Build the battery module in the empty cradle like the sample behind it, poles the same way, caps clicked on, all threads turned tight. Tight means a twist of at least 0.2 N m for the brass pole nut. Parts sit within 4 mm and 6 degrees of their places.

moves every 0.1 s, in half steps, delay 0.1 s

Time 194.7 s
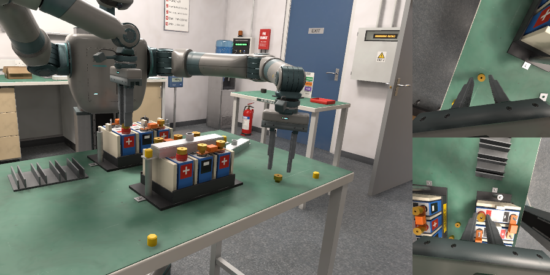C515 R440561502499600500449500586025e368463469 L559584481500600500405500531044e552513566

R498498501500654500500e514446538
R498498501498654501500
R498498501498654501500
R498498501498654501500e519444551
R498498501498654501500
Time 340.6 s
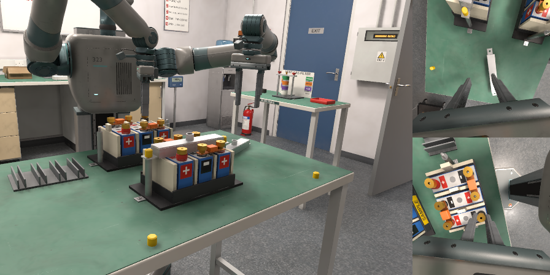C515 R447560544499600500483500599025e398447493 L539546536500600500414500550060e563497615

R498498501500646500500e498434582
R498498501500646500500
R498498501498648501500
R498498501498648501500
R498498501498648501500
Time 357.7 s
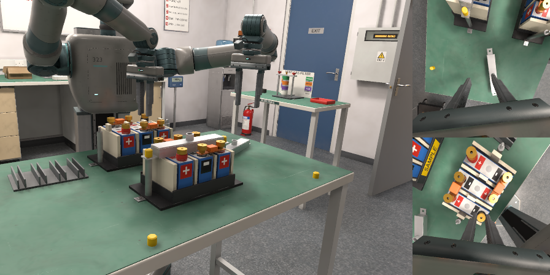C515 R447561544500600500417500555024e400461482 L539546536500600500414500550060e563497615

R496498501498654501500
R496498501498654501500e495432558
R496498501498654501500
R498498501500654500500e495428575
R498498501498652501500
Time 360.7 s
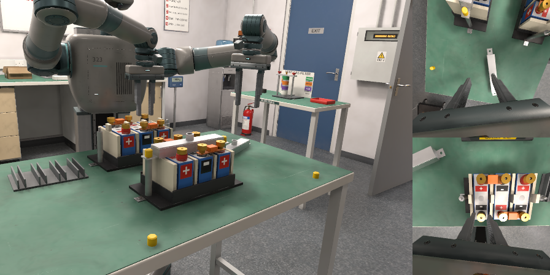C515 R448561544500600500420500440034e402476475 L539546536500600500414500550060e563497615

R497498503500352500500e510552484
R499498502500352500500
R498498501499352498500
R498500501499378498500e506538492
R496500501499424498500
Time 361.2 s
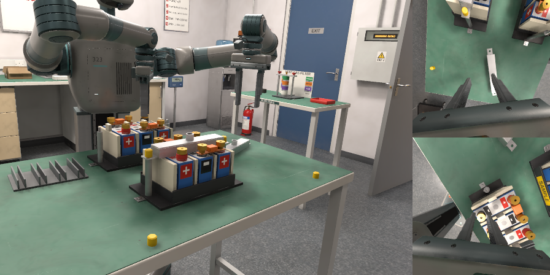C515 R448561544500600501515501401034e404487472 L539546536500600500414500550060e563497615

R496498501498466501500
hold
hold
hold
R498500501500548500466
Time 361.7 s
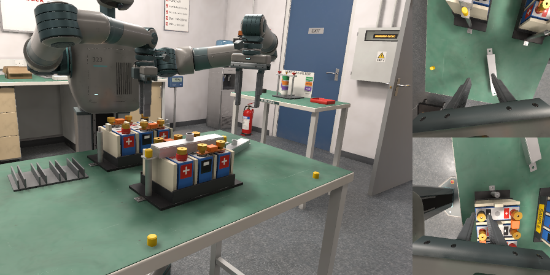C515 R448561544500600500547500412034e404489471 L539546536500600500414500550060e563497615

R498500501500594500500
R498498501500630500500
R498498501499642498500e487456506
R498498501499644498500
R496498501499646498500e490448516
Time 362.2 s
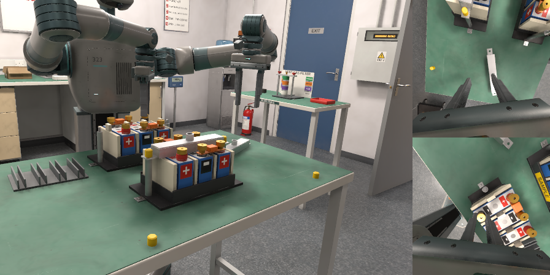C515 R448561544500600500488500401024e404484473 L539546536500600500414500550060e563497615

R496498501500644500500
R496498501500644500500e489444518
R496498501500644500500
R496498501500644500500
R496498501500644500500e493448525
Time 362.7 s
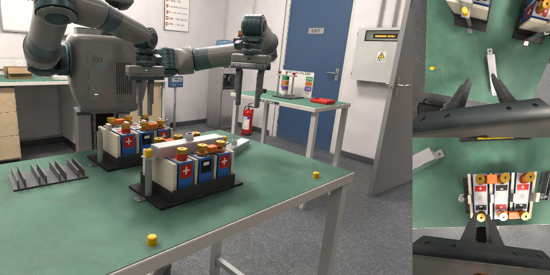C515 R448561544500600500408500460024e401473476 L539546536500600500414500550060e563497615

R496498501500646500500
R498498501500646500500
R496498501500646500500e495444537
R496498501500644500500
R496498501500644500500e492436544
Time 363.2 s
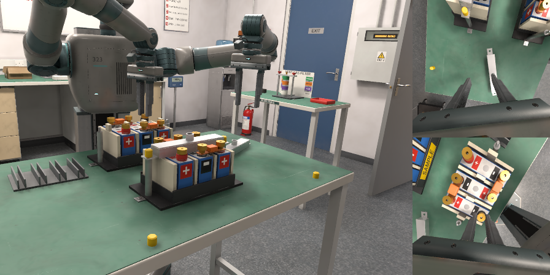C515 R448561544500600500420500560024e400462482 L539546536500600500414500550060e563497615

R496498501500644500500
R496498501500642500500
R496498501500626500500e496444549
R496498501501610502500
R496498501501596502500
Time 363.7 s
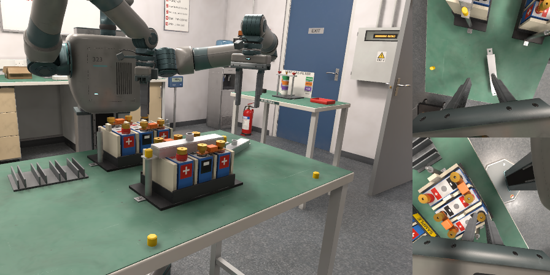C515 R448561544500600500509500600023e398449491 L539546536500600500414500550060e563497615

R496498501499592502500
R496498501498590501500
R496496501498590501500
R496496501498588501500
R496496501498590501500
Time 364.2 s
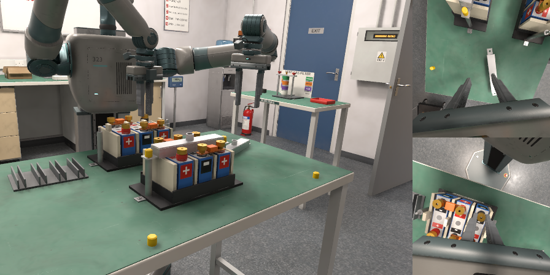C515 R448561544500600501570500572023e397440501 L539546536500600500414500550060e563497615

R496496501500590500500e502462562
R498498501500478500500
hold
hold
hold
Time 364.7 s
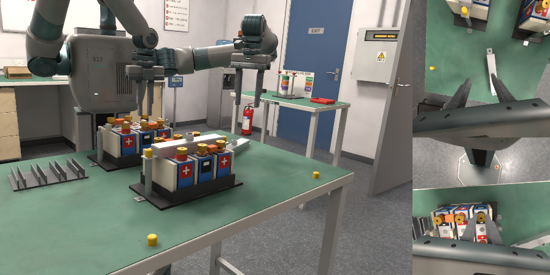C515 R447561544499600500585501553024e398436506 L539546536500600500414500550060e563497615

hold
R499498498499506498500
R499498498499516498500
R499498498499518498500
hold
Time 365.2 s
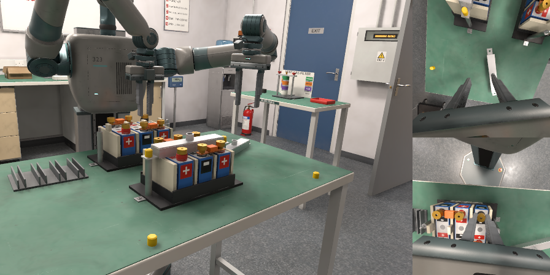C515 R447561544499600501582500557024e398437504 L539546536500600500414500550060e563497615

hold
hold
R498498499499502498511
hold
hold
